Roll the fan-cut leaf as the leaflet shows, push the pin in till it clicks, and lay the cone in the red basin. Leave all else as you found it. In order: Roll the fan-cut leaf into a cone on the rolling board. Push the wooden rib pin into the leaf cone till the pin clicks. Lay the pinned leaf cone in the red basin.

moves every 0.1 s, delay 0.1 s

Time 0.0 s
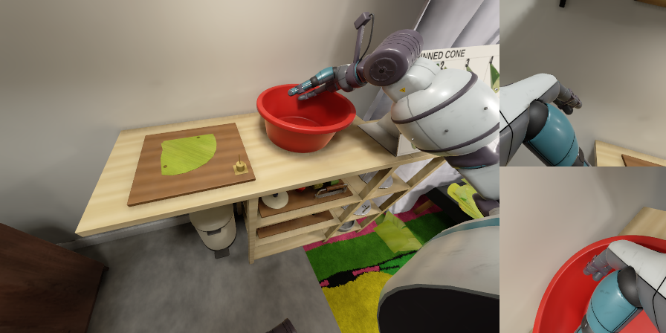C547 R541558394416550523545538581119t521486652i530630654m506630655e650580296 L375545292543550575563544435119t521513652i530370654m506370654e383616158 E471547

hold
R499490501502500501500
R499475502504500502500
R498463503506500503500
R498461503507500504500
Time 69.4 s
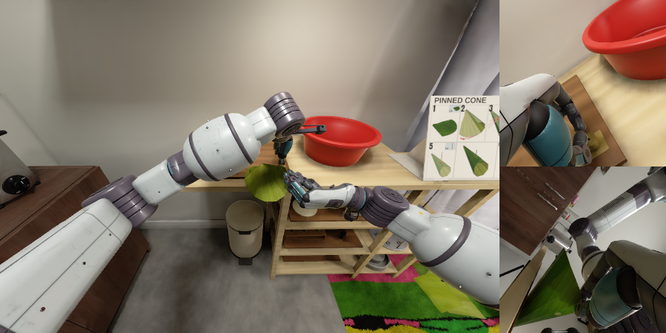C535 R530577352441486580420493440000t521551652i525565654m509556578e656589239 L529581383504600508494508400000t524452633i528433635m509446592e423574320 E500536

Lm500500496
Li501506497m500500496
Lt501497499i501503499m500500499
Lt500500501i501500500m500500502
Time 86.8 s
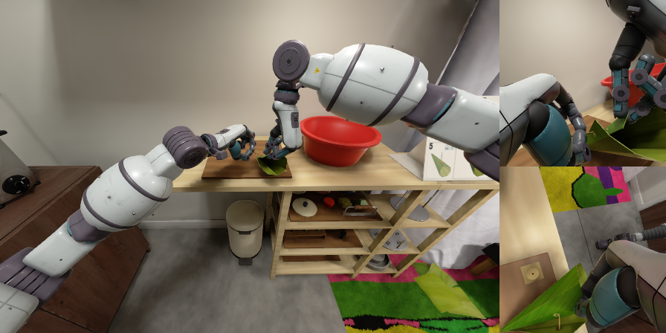C535 R515566368452581533545556430000t522551652i525566654m509556578e617530310 L501572382553578534470555422000t524450633i528434636m509444580e379599286 E500536

L503501499
L504501499t500496498i500505497m500500499
L505501499i500504497
Li501505497
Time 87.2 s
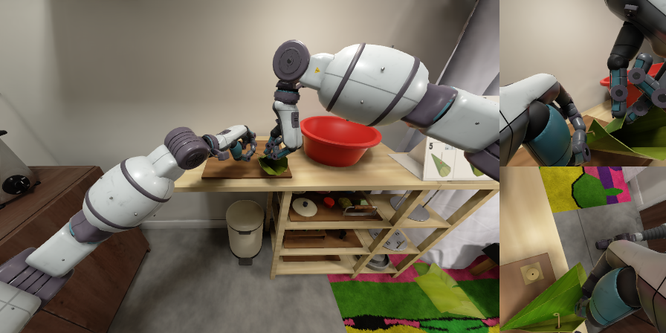C535 R515566368452581533545556430000t522551652i525566654m509556578e617530310 L502573382553578534470555422000t524450633i527434636m509444580e379599286 E500536

Lt501495498i501506497
Lt501498499i501503499
Lt501497498i501504498
Li501503498m500500501
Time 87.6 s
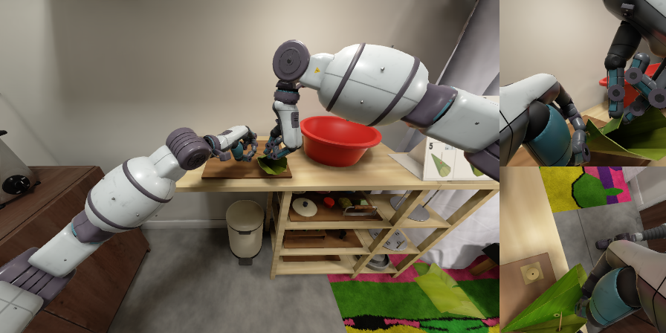C535 R515566368452581533545556430000t522551652i525566654m509556578e617530310 L503573381553578534470555422000t524450633i528434636m509444579e380600286 E500536

L500499500t501496498i501504498
L499498500i501505497m500500499
L498497500500497504500t502495497i501506496m500500499
L498497499499492509500t501496498i500505497
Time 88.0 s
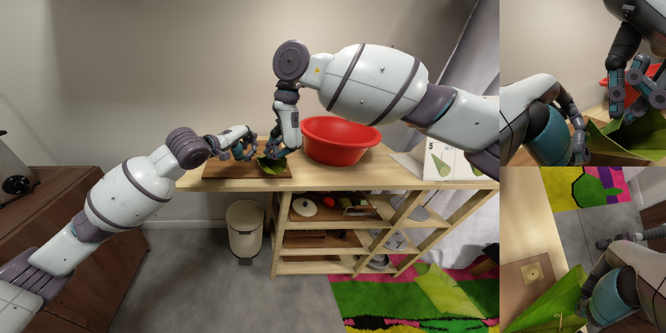C535 R515566368452581533545556430000t522551652i525566654m509556578e617530310 L503572381552578534470554422000t524450633i528434636m509444579e380599286 E500536

L499497498498489513500
L499497498498488514500
L498498499498487514500t501495498i501506497
L499498499498487514500t502494497
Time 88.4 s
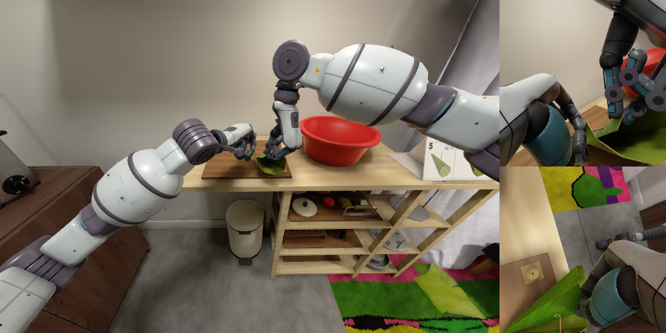C535 R515566368452581533545556430000t522551652i525566654m509556578e617530310 L501572381534586539473548416000t523450633i528434636m509444579e384597292 E500536

L499497499498489513500t502493497i502507496
L500497499498492510500e512485517
L499498499499495506500
hold
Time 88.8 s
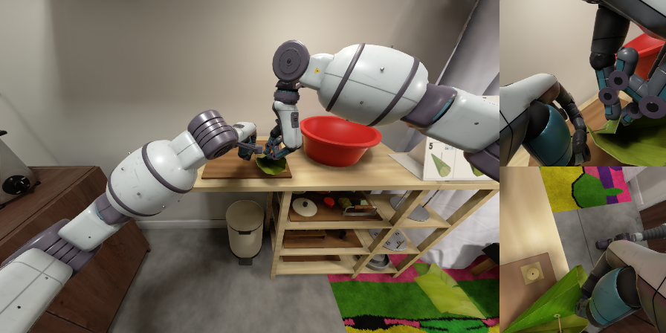C535 R515566368452581533545556430000t522551652i525566654m509556578e617530310 L500572381515590540478542412000t524449633i529434636m509444579e390592299 E500536

Lt501494497i500507496
Lt501497498i500504497
Li500504498
Lm500500501
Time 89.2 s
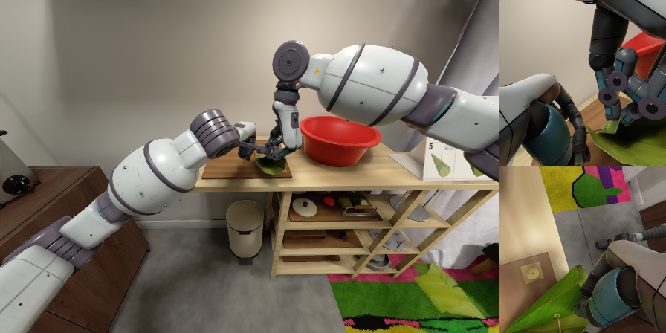C535 R515566368452581533545556430000t522551652i525566654m509556578e617530310 L500571381514591540479542412000t524450633i528434636m509444579e391591301 E500536

hold
L501500501
hold
Rt507523490i505474488
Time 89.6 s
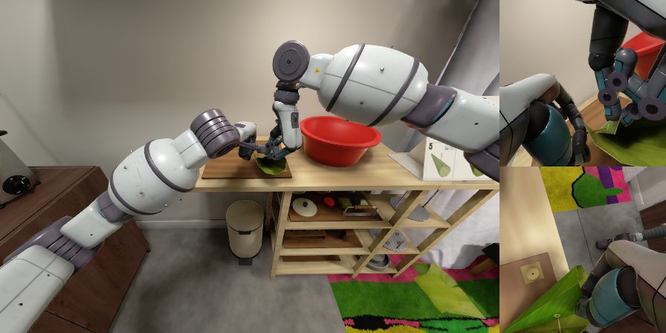C535 R515566368452581533545556430000t522551652i525566654m509556578e617530310 L500571381514591540479542412000t524450633i528434636m509444580e391591301 E500536

L501501500
L502502499
L503502499
L503502499
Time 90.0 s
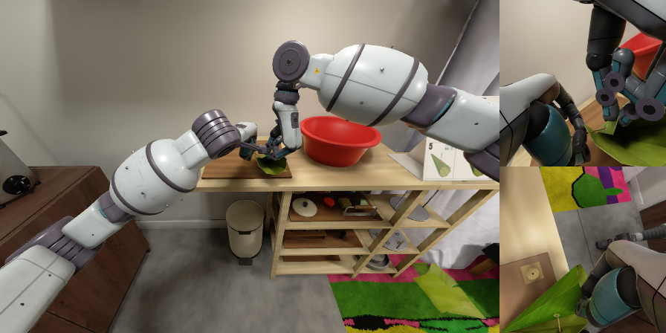C535 R515566368452581533545556430000t521551652i525565654m509556578e617530310 L501572381514591540479542412000t524450633i528434636m509444580e392591301 E500536

L503501499
hold
hold
hold
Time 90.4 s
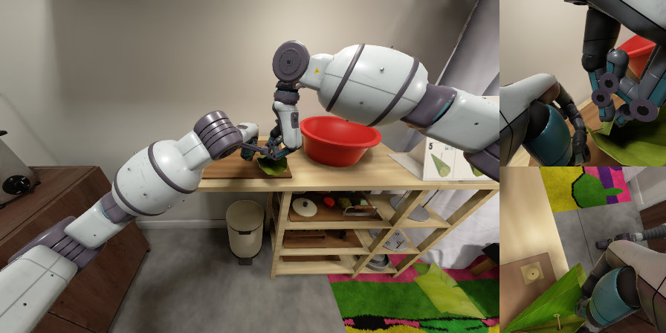C535 R515566368452581533545556430000t521551652i525565654m509556578e617530310 L502572380514591540479542412000t524450633i528434636m509444580e393591301 E500536

L501501500500498498500
L502502499500497496500
L503503499500497496500
L503502499501497496500t500497499i500502499m500500501
L502501499t500499500i500501500m500500501
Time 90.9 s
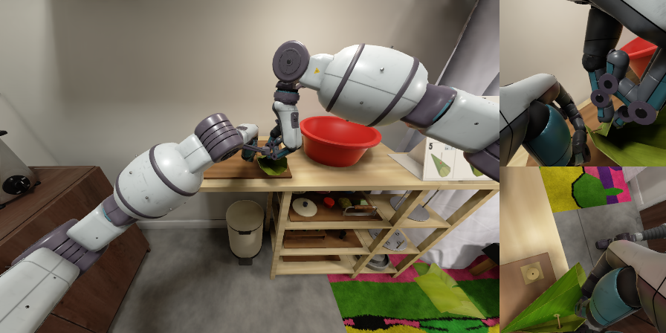C535 R515566368452581533545556430000t521551652i525565654m509556578e617530310 L502573380516590540483543411000t524450633i528434636m509444580e394593300 E500536

L501500499500499499500t500501500i500499500m500500499
Lm500501500
Lt500505500i499495499m500501506
Lt501507500i499493499m500502509
